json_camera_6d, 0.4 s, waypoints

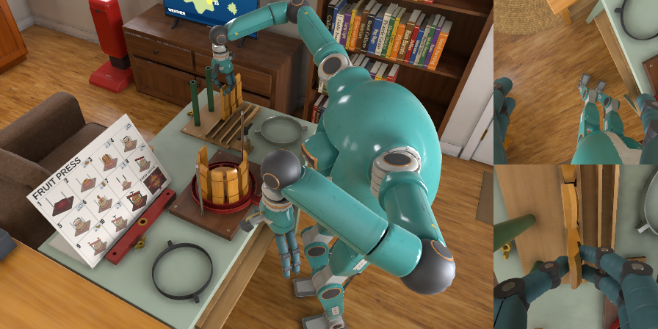R -91 -302 1658, 4 72 69, 87 31 -37, 5, tips 0 -13 144, 12 9 146, -12 9 146. L 58 172 898, -1 70 72, -47 -64 61, 126, tips 0 75 145, 12 -74 147, -12 -74 147. Base. Camera 1129, 0 -70 -71
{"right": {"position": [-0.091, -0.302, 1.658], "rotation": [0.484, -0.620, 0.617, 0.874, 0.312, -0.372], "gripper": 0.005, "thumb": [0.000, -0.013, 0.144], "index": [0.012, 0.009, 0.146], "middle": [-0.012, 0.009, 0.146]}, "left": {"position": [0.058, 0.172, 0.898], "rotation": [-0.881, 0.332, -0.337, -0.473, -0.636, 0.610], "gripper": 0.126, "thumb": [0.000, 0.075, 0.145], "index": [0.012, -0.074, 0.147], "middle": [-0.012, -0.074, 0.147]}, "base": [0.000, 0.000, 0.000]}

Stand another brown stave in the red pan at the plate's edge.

{"right": {"position": [-0.095, -0.291, 1.596], "rotation": [0.093, -0.698, 0.710, 0.995, 0.042, -0.089], "gripper": 0.000, "thumb": [0.000, 0.013, 0.129], "index": [0.012, -0.010, 0.136], "middle": [-0.012, -0.011, 0.136]}, "left": {"position": [0.058, 0.173, 0.898], "rotation": [-0.881, 0.332, -0.337, -0.473, -0.636, 0.610], "gripper": 0.126, "thumb": [0.000, 0.075, 0.145], "index": [0.012, -0.074, 0.147], "middle": [-0.012, -0.074, 0.147]}, "base": [0.000, 0.000, 0.000]}
